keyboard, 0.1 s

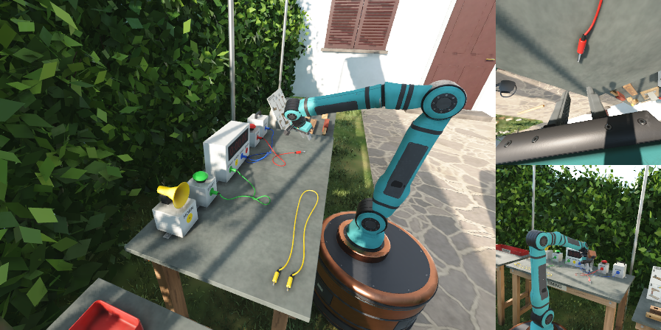R 331 507 1162, 48 79 38, -62 0 79, 32. Camera 618, 1 51 86, 100 -1 0

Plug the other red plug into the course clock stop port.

> a10 f4 w1 i1 e4
